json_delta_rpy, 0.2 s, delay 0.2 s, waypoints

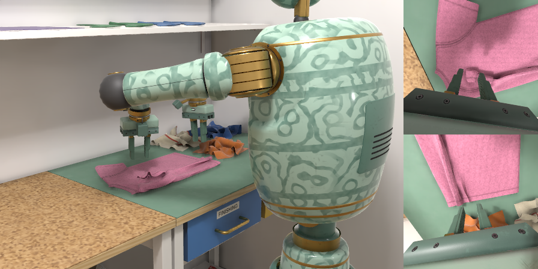R 541 -149 883, -7 -1 -100, 100 0 -7, 27. L 556 124 883, 12 -7 -99, -47 -88 0, 35. Base. Camera -542 1113 1312, 63 -74 -24, -76 -65 0

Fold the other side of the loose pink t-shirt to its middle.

{"right": {"position": {"x": 0.9, "y": -0.3, "z": 2.1}, "rotation": {"roll": 0.2, "pitch": -0.9, "yaw": -0.1}}, "left": {"position": {"x": 0.3, "y": 0.5, "z": 2.9}, "rotation": {"roll": -0.4, "pitch": -0.7, "yaw": -0.3}}, "base": {"forward": 0.3, "left": -0.2, "turn_left": 0.0}}
